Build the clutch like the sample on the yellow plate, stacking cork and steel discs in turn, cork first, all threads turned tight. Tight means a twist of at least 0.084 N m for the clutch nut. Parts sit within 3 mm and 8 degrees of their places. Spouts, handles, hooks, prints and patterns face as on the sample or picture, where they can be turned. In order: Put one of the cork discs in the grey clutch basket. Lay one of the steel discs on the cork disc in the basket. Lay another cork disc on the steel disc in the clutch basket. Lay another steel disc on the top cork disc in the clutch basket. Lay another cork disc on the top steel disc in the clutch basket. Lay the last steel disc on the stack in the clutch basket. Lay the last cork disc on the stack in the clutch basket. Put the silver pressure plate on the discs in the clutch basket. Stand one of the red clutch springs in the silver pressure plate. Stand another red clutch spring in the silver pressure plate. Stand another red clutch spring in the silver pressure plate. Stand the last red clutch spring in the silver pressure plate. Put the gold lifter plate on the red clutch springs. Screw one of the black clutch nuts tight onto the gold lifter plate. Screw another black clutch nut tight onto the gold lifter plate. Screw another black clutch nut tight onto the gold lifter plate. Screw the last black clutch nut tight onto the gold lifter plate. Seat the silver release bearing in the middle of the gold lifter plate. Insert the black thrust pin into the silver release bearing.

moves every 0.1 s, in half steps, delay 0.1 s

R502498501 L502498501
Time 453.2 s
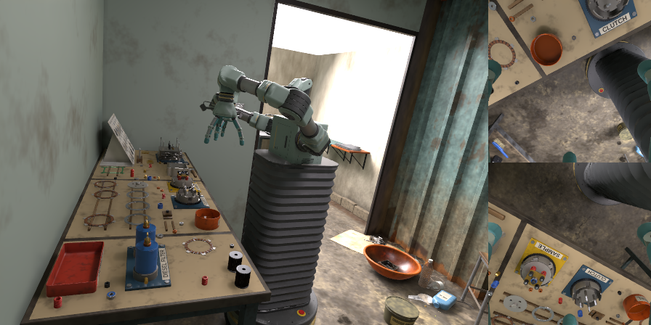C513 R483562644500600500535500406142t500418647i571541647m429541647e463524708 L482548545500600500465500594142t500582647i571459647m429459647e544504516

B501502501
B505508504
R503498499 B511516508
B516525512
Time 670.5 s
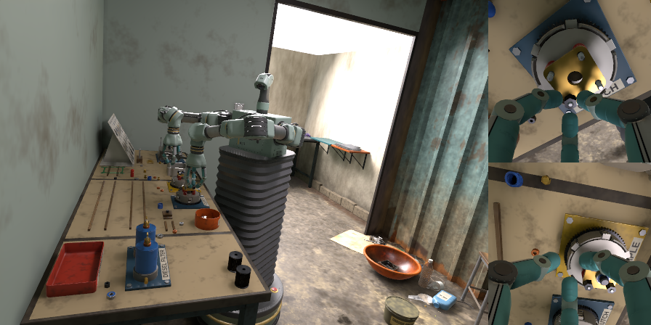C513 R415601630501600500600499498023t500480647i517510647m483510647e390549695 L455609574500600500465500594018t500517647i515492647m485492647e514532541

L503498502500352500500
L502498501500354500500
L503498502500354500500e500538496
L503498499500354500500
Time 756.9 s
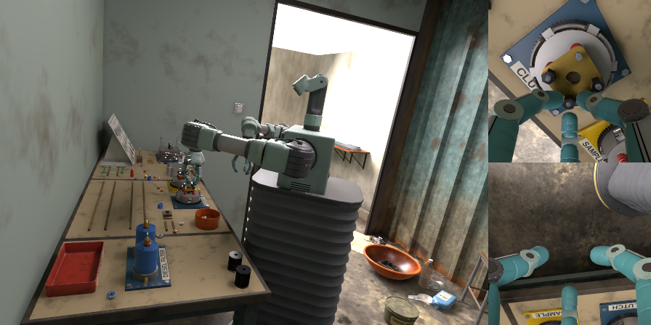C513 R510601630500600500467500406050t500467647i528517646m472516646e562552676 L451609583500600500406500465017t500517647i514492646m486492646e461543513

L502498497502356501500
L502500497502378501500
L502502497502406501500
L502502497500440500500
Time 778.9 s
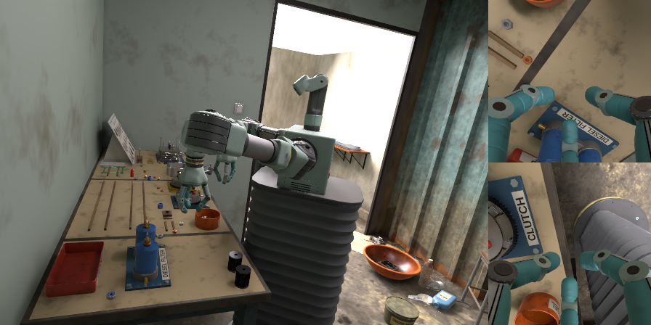C513 R487602580500600500595500468024t500480647i517510646m483510646e510547647 L465600487500600501600500496037t500527647i523487647m477487647e481524422

R477506448500450500500 L507506467
R479506449500450500500
R479508449500452500500
R480508447499452502500
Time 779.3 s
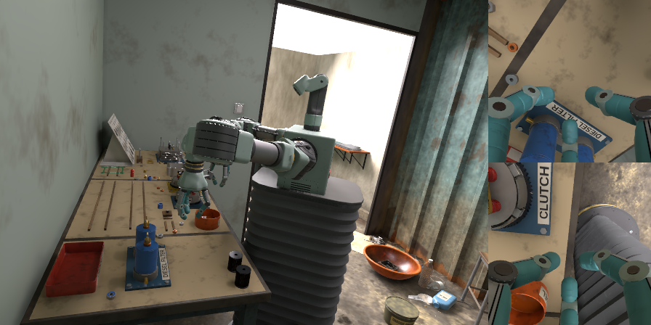C513 R483603571501600500600499498024t500480647i517510646m483510646e502545638 L466602481500600500600500497037t500527647i523487647m477487647e487527416

R480510447499452502500
R478512446499450502500
R478514446500450500500
R478518446500450500500
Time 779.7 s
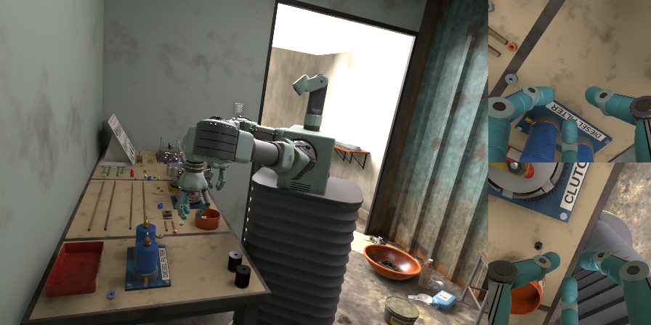C513 R480605563500600500598500521024t500480647i517510646m483510646e498544632 L466602481500600500600500497037t500527647i523487647m477487647e487527416

R478520446500450500500
R479524449499450502500
R479532449499450502500
R480540450499454502500
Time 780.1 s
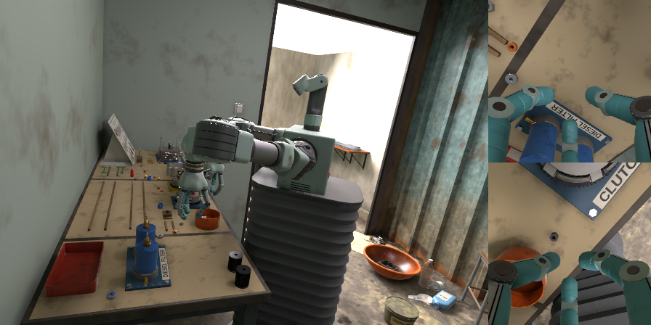C513 R475609553500600500587500549024t500480647i517510646m483510646e493544621 L466602481500600500600500497037t500527647i523487647m477487647e487527416

R484552459500462500500
R488558468500472500500
R494556483500482500500
R498544492
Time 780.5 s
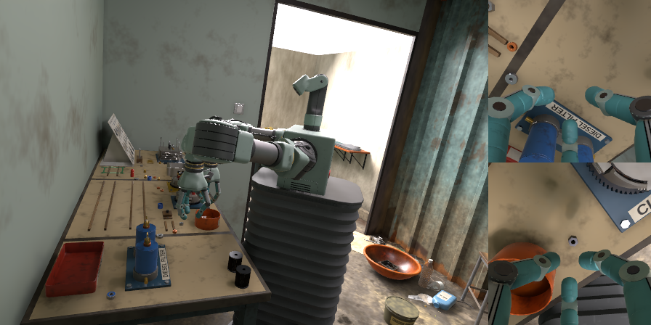C513 R473617548500600501578499563024t500480647i517510646m483510646e491547615 L466602481500600500600500497037t500527647i523487647m477487647e486527416

R501526498
hold
R503502502
hold
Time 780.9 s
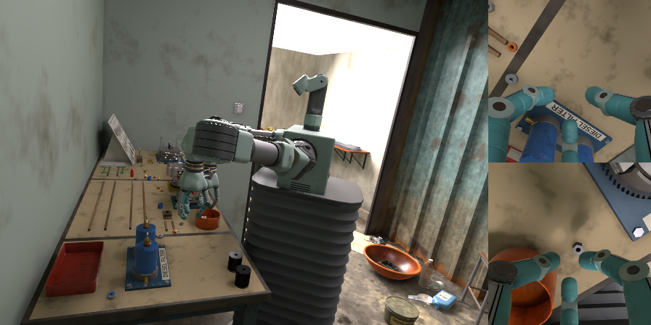C513 R473621547500600500576500565024t500480647i517510646m483510646e490551614 L466602481500600500600500497037t500527647i523487647m477487647e486527416

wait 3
R502498504 L502498504
hold
hold
L502496504
R503496502
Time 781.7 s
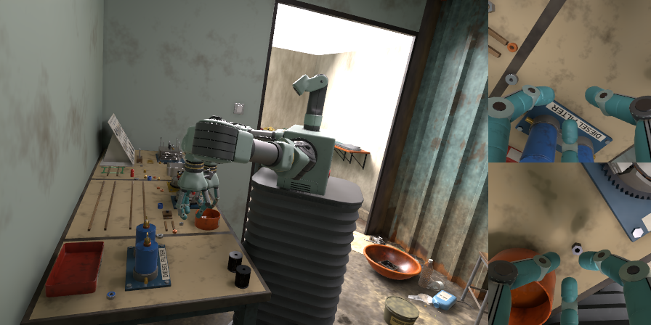C513 R473621548500600500576500565024t500480647i517510646m483510646e491551614 L466602481500600500600500497037t500527647i523487647m477487647e486527416

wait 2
R502500504500504500500
R501506505499510502500 L503498502
R501514510499520502500
R502522513499528502500
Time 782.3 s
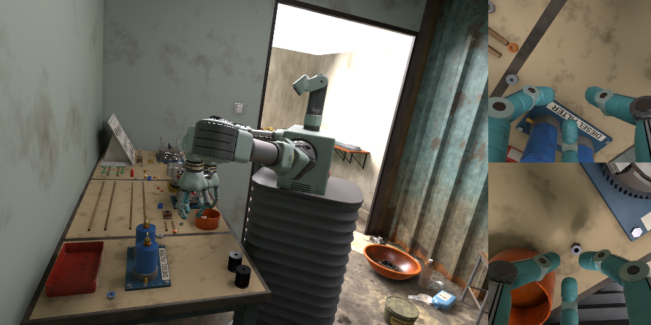C513 R473622548500600500578500563024t500480647i517510646m483510646e491552615 L466602481500600500600500497037t500527647i523487647m477487647e486527416

R503532515500530500500
R504538514500526500500
R503536511500518500500
R503530506
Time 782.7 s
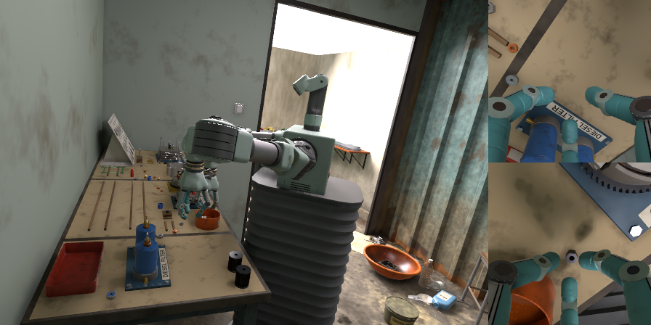C513 R473627550500600500586500551024t500480647i517510646m483510646e492557617 L466602482500600500600500497037t500527647i523487647m477487647e486527416

R502518504
R502510501
hold
Rt500504500i496498500m503499500
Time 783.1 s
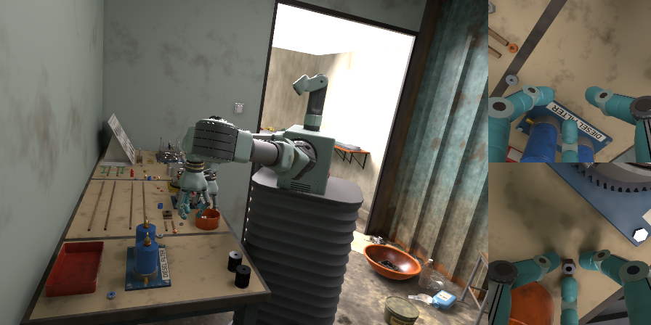C513 R473630550500600500587500549024t500480647i517510646m483510646e492559617 L466602482500600500600500497037t500527647i523487647m477487647e486527416

Rt500505500m504498500
Rt500505500i496498500
Rt500505500i496498500m504498500
Rt500505500i496498500m504498500
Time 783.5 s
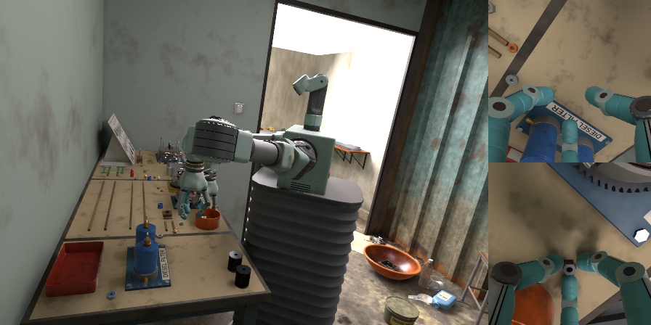C513 R472630550500600500587500549015t500485647i514508647m486508646e492559617 L466602482500600500600500497037t500527647i523487647m477487647e486527416

Ri496498500m504498500
Rt500501499i499499499m501499499
Rt500504497i494496496m506497496
Rt500509495i489494493m511494493
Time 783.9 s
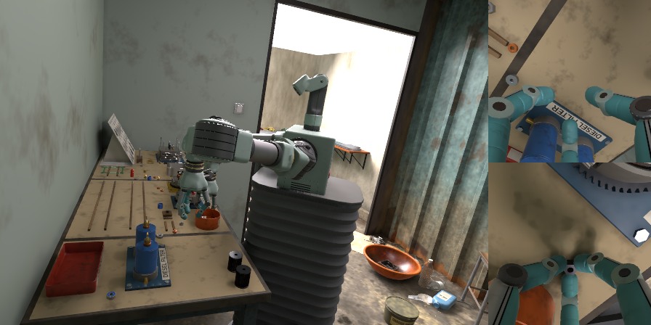C513 R472630550500600500587500549011t500488647i512507647m488507647e492559617 L466602482500600500600500497037t500527647i523487647m477487647e486527416

Rt500511495i487493493m513493493
Rt500510495m512493493
hold
hold
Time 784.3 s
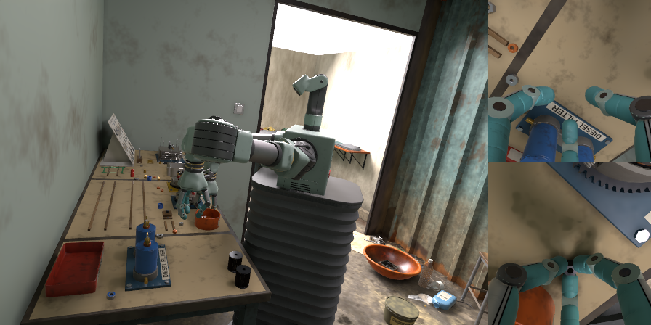C513 R472630550500600500587500549008t500489646i511506646m489506645e492559617 L466602482500600500600500497037t500527647i523487647m477487647e486527416

R503488502
R503476502
R502452501
R501432503
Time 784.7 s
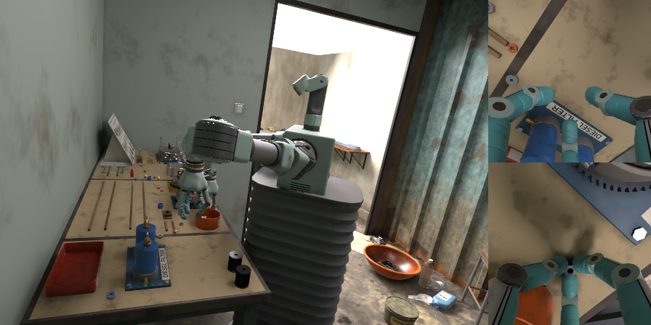C513 R473629550500600500587500549008t500489646i511506646m489506645e492558617 L466602482500600500600500497037t500527647i523487647m477487647e486527416

R497416505500492500500
R491412511500482500500
R484416516500468500500
R478426522500460500500
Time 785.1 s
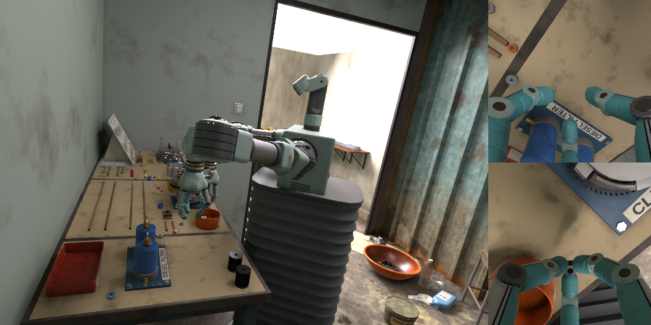C513 R471615551500600500584500555008t500489646i511506646m489506645e492548618 L466602482500600500600500497037t500527647i523487647m477487647e486527416

R474436525500454500500
R472446525500452500500
R471454527500450500500
R471460527500450500500
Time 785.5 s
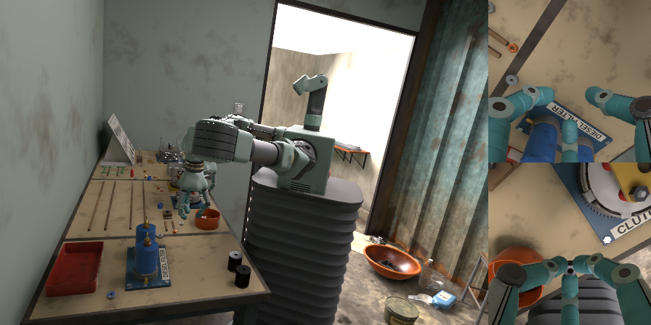C513 R467607555500600500567500574008t500489646i511506646m489506645e493539620 L466602482500600500600500497037t500527647i523487647m477487647e486527416

R471464527500450500500
R472468525500450500500
R472470525500450500500
R472472525499450502500
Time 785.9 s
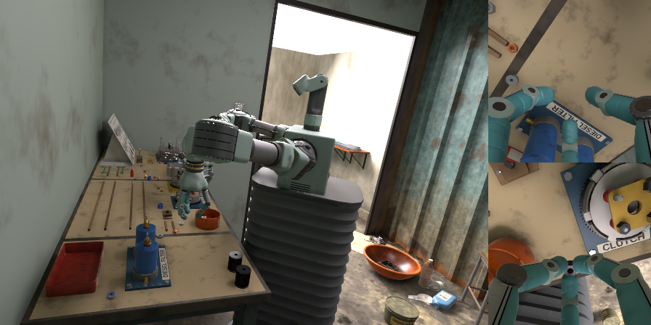C513 R462602559500600500545500589008t500489646i511506646m489506645e494534621 L466602482500600500600500497037t500527647i523487647m477487647e486527416

R472474528499452502500
R472478528500452500500
R472482528500452500500
R471484527500450500500
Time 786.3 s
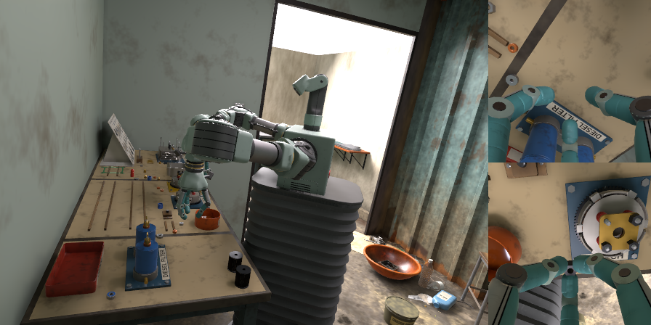C513 R457599562500600500524500597008t500489646i511506646m489506645e495531622 L466602482500600500600500497037t500527647i523487647m477487647e486527416

R472488525500450500500
R471490527499450502500
R473496526500450500500
R472500528500450500500
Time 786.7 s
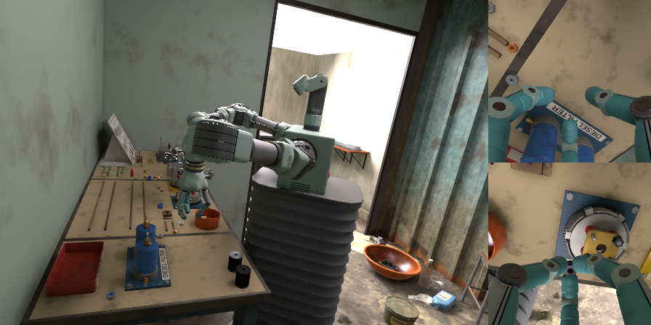C513 R452597567500600500494500600008t500489646i511506646m489506645e495528622 L466602482500600500600500497037t500527647i523487647m477487647e486527416

R472510525502450501500
R473520524501452503500
R479534520499462502500
R487542515500472500500i487493493m511493494
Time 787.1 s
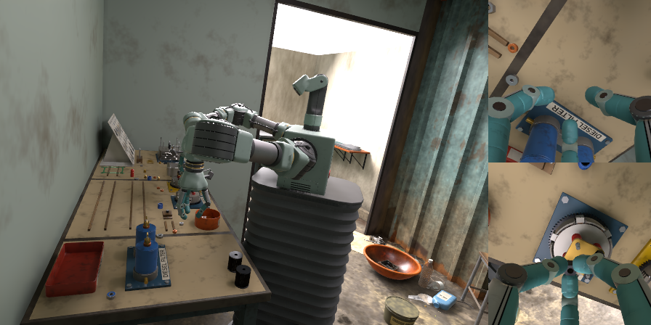C513 R447600570500600500468500595008t500489646i511506646m489506645e495529622 L466602482500600500600500497037t500527647i523487647m477487647e486527416

R494542510500484500500
R497536505
R501522503
hold
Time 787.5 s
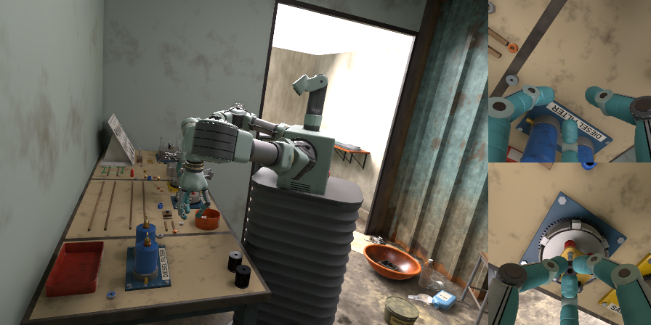C513 R446606572500600500462500592008t500489646i510506646m489506646e494533622 L466602482500600500600500497037t500527647i523487647m477487647e486527416

hold
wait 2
R503500502
R503504499
R503508499
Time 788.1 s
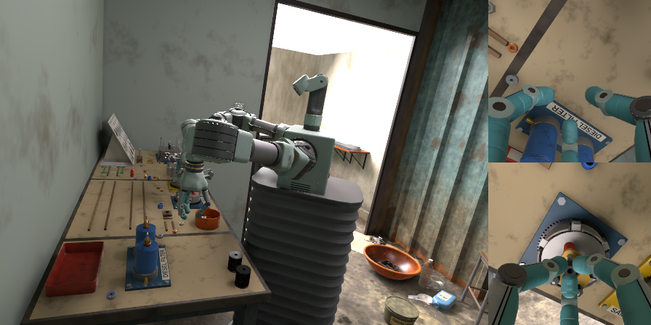C513 R446607572500600500462500592008t500489646i510506646m489506646e494533622 L466602482500600500600500497037t500527647i523487647m477487647e486527416

R503510499e494520494
R503512502
R503512502
R503512502
